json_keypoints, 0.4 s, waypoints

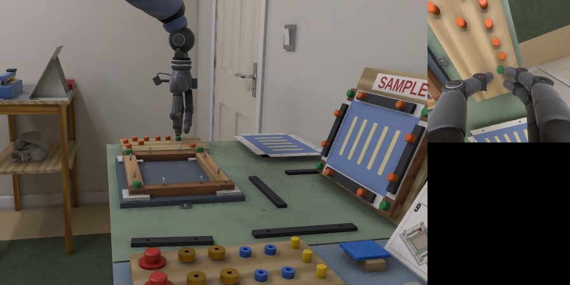R 801 284 63, 0 0 -100, 19 98 0, 20, tips 0 -22 177, 15 21 178, -15 21 178. Base. Camera 868 -1082 339, 3 97 -23, 100 -2 3
{"arm": {"points": [801.4, 283.6, 182.6, 797.0, 263.7, 62.6, 804.7, 303.3, 62.6], "thumb": [0.0, -22.3, 176.5], "index": [15.2, 20.6, 178.0], "middle": [-15.2, 20.6, 178.0]}, "base": [0.0, 0.0, 0.000]}

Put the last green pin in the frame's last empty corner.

{"arm": {"points": [793.9, 284.1, 170.9, 789.6, 264.1, 50.9, 797.5, 304.2, 50.9], "thumb": [0.0, -22.5, 176.8], "index": [15.2, 21.3, 178.0], "middle": [-15.2, 21.0, 178.0]}, "base": [0.0, 0.1, 0.000]}
